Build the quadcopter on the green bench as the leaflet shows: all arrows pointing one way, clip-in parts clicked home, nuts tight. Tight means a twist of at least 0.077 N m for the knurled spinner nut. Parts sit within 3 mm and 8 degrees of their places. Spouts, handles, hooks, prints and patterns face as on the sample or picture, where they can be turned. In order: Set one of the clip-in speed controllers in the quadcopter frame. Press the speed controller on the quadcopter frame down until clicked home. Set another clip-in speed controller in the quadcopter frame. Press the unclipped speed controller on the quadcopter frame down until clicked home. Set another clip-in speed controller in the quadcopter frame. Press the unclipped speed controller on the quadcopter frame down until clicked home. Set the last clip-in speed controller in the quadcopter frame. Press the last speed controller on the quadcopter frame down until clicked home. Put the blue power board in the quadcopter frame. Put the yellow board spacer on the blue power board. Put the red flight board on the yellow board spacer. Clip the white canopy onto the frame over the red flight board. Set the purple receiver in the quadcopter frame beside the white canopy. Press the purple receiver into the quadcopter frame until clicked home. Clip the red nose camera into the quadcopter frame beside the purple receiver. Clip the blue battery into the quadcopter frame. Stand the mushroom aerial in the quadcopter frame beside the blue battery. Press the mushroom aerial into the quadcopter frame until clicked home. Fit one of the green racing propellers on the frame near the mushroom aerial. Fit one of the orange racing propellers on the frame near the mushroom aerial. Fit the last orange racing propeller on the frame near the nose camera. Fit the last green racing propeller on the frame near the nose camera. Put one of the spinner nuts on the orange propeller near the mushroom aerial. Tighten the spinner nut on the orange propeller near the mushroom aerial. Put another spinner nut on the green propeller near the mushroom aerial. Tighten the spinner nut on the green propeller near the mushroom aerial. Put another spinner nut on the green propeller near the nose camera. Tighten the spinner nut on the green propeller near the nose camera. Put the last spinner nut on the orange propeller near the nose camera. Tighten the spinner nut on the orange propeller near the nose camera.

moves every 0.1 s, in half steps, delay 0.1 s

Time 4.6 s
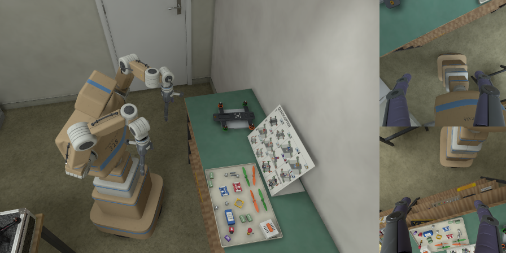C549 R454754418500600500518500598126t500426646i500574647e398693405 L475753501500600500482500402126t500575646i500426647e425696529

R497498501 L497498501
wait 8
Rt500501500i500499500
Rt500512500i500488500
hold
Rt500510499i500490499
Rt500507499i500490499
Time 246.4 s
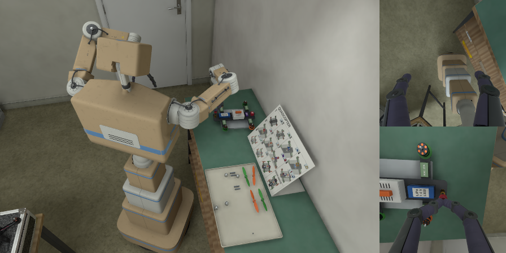C549 R545795543500600501400500493000t500494646i500506646e552702494 L432753559500600500594500467126t500575646i500426647e382663546

R499524495
R499528495
R497532494
R500498500500500500500
R499498497499500502500
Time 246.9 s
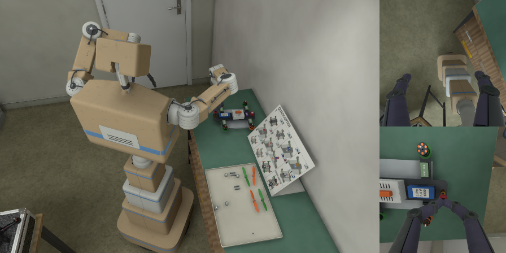C549 R545795543501600501400501493000t500494646i500506645e551703494 L432753559500600500594500467126t500575646i500426647e383663546

hold
hold
hold
hold
R497498494
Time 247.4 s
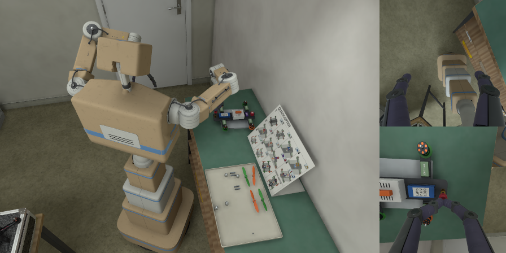C549 R545795543500600501400500493000t500495646i500507646e552703494 L433753559500600500594500467126t500575646i500426647e382663546

R497492494t500504497i500493497
R498480492t500495499i500503499
R500468488t500487500i500511500
R505472475t500487500i500513500e512478488
R510482459498498499500i500510501e522478478 Le506502501
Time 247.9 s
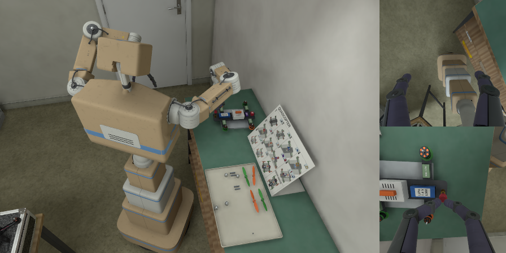C549 R545791541500600501400500493010t500486646i500512646e553701492 L433753559500600500594500467126t500575646i500426647e382663546

R520498438t500496500e538486460
R528512417
R532510407499498502500
R535514398
R536516396
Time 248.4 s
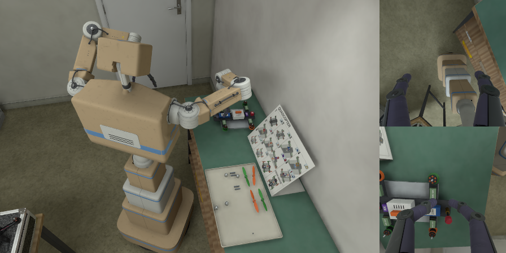C549 R552793523500600500400500491023t500480646i500519647e564698479 L433752559500600500594500467126t500575646i500426647e382663546

R535516398500498500500
R535516398
R535514398500498500500
R534514395
R534514395498498499500
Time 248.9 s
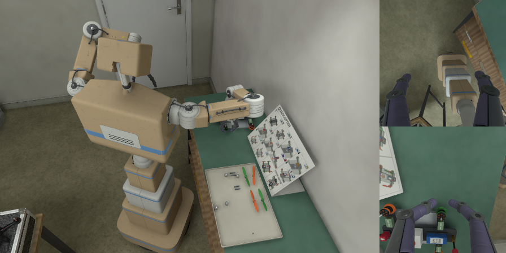C549 R562797496500600501401500490023t500480646i500519647e575701453 L433753559500600500594500467126t500575646i500426647e382663546

R533514397
R534514399500498500500
R536512396500498500500
R534510395
R534510395498498499500
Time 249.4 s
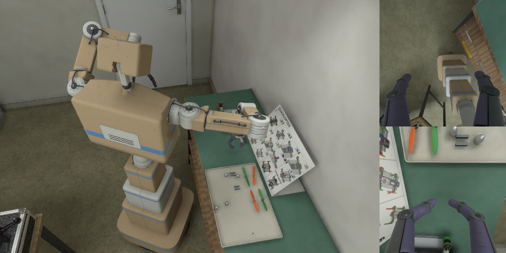C549 R572801469500600501401500488023t500480646i500519647e575704425 L433753559500600500594500467126t500575646i500426647e382663546

R536510396
R535510398500498500500
R535510398500498500500e463504429
R535508398e461504435
R534506399498498499500
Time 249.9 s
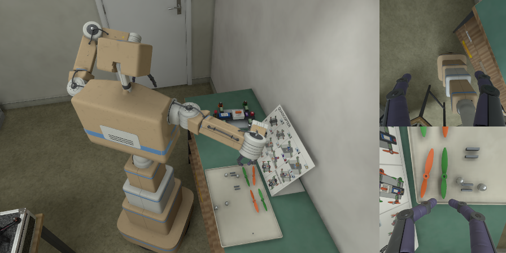C549 R582805442499600500401499487023t500480646i500519647e566705402 L433753559500600500594500467126t500575646i500426647e382663546

R536506396
R533506397500498500500
R535506398501498498500
R533506401e484498479
R530504411499498497500e489500487
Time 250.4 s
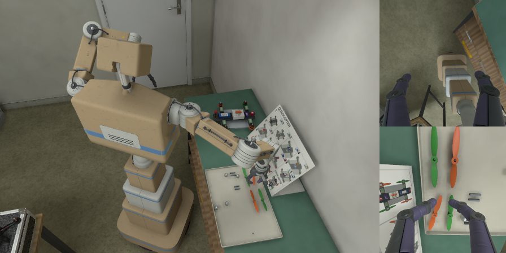C549 R592807415499600500401499485023t500480646i500519647e558703390 L433753559500600500594500467126t500575646i500426647e382663546

R528504421e499504495
R524506440e505508503
R519510456
R512512472
R505512484
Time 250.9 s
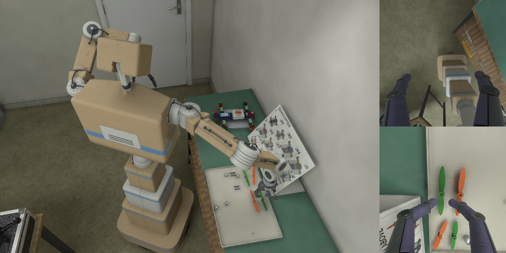C549 R599810398500600500401500484023t500480646i500519647e557704389 L433753559500600500594500467126t500575646i500426647e382663546

R500506496
R498500499
hold
R498496499500498500500
hold
R498496499500500500500
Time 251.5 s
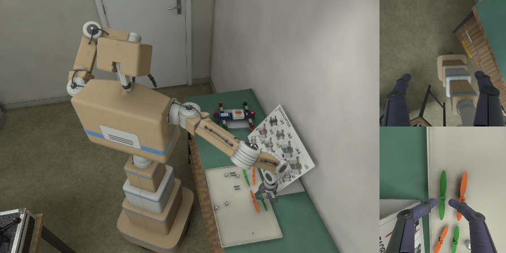C549 R599812397500600500401500484023t500480646i500519647e558705390 L433753559500600500594500467126t500575646i500426647e382663546

R496498500
R496508500
R497518501
R497518501
R498514499t500505500i500495500
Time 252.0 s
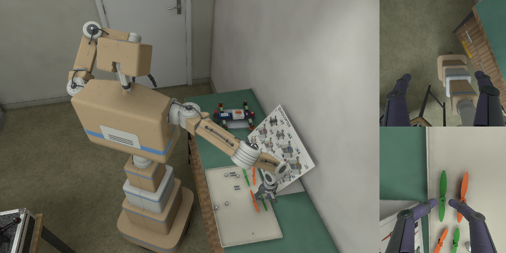C549 R599814398500600500401500484023t500480646i500519647e558707391 L433753559500600500594500467126t500575646i500426647e382663546

hold
R497500498t500505500i500495500
Rt500505500i500495500
Rt500505500i500495500
Rt500502499i500495498
